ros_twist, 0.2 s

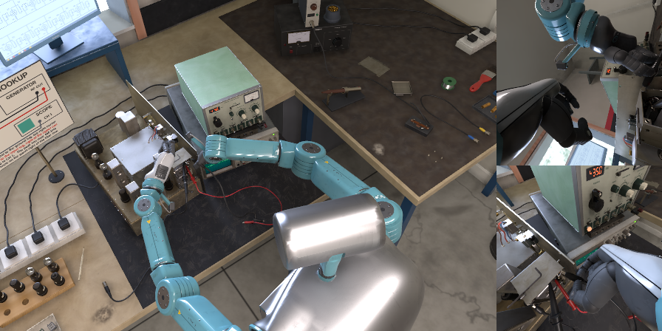R 675 -119 200, 42 49 -76, 22 -87 -44, 0, tips 16 34 106, 19 54 108, 7 45 63. L 732 -38 314, 83 -47 -29, 12 68 -73, 13, tips 17 -27 107, 18 -67 107, 6 -44 74. Base. Camera -128 361 1389, 45 -40 -80, -71 -70 -5

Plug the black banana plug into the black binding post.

right_twist: {linear: {x: -0.015, y: -0.008, z: -0.001}, angular: {x: 0.00, y: 0.00, z: 0.00}}
right_gripper: {position: 0.000}
right_thumb: {thumb_x: 0.000, thumb_y: 0.000, thumb_z: 0.000}
right_index: {index_x: 0.000, index_y: 0.000, index_z: 0.000}
right_middle: {middle_x: 0.000, middle_y: 0.000, middle_z: 0.000}
left_twist: {linear: {x: 0.000, y: 0.000, z: 0.000}, angular: {x: 0.00, y: 0.00, z: 0.00}}
left_gripper: {position: 0.013}
left_thumb: {thumb_x: 0.000, thumb_y: 0.000, thumb_z: 0.000}
left_index: {index_x: 0.000, index_y: 0.000, index_z: 0.000}
left_middle: {middle_x: 0.000, middle_y: 0.000, middle_z: 0.000}
cmd_vel: {linear: {x: 0.000, y: 0.000}, angular: {z: 0.00}}
